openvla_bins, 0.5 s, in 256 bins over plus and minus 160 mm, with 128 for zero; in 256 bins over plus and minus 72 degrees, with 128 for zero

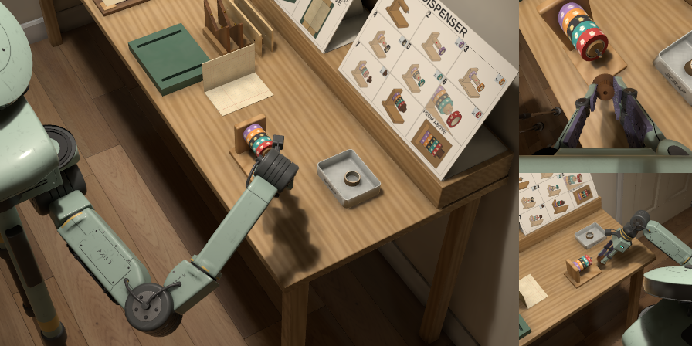R 29 13 1961, -2 7 100, 99 12 1, 25. Base. Camera 1571, -1 -65 -76

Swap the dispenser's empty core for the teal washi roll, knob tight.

134 121 127 158 119 109 33 128 128 128
